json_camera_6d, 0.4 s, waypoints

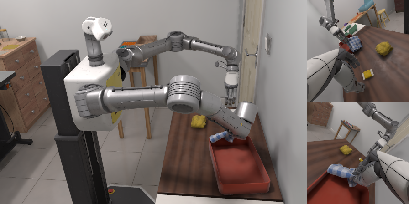R 350 130 1365, 7 77 64, -6 -63 77, 0, tips 17 39 135, 24 52 135, 6 52 136, -11 51 132. L 409 -18 1626, 7 88 46, 22 -46 86, 59, tips 12 -14 134, 25 -88 136, 7 -88 135, -11 -88 131. Base. Camera 1681, -8 -88 -47
{"right": {"position": [0.350, 0.130, 1.365], "rotation": [-0.996, 0.090, -0.002, -0.059, -0.634, 0.771], "gripper": 0.000, "thumb": [0.017, 0.039, 0.135], "index": [0.024, 0.052, 0.135], "middle": [0.006, 0.052, 0.136], "ring": [-0.011, 0.051, 0.132]}, "left": {"position": [0.409, -0.018, 1.626], "rotation": [-0.972, -0.044, 0.231, 0.224, -0.464, 0.857], "gripper": 0.059, "thumb": [0.012, -0.014, 0.134], "index": [0.025, -0.088, 0.136], "middle": [0.007, -0.088, 0.135], "ring": [-0.011, -0.088, 0.131]}, "base": [0.000, 0.000, 0.000]}

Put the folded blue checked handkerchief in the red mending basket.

{"right": {"position": [0.376, 0.208, 1.320], "rotation": [-0.996, 0.086, -0.005, -0.071, -0.785, 0.615], "gripper": 0.000, "thumb": [0.019, 0.062, 0.126], "index": [0.022, 0.041, 0.130], "middle": [0.006, 0.045, 0.132], "ring": [-0.011, 0.052, 0.131]}, "left": {"position": [0.409, 0.016, 1.620], "rotation": [-0.953, -0.073, 0.295, 0.295, -0.458, 0.839], "gripper": 0.059, "thumb": [0.012, -0.014, 0.134], "index": [0.025, -0.088, 0.136], "middle": [0.007, -0.089, 0.135], "ring": [-0.011, -0.089, 0.131]}, "base": [0.000, 0.000, 0.000]}
